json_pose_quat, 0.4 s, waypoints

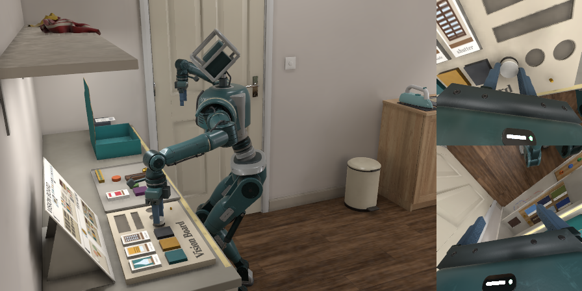R 280 -360 204, 0 0 -100, 0 100 0, 110. L 215 729 50, -1 1 -100, -9 -100 -1, 37. Base. Camera -95 2038 767, 7 -94 -33, -100 -7 -2
{"right": {"position": [0.280, -0.360, 0.204], "rotation": [0.000, 0.000, 1.000, 0.000], "gripper": 0.110}, "left": {"position": [0.215, 0.729, 0.050], "rotation": [0.006, -0.999, 0.043, 0.004], "gripper": 0.037}, "base": [0.000, 0.000, 0.000]}

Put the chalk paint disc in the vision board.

{"left": {"position": [0.215, 0.729, 0.041], "gripper": 0.029}}
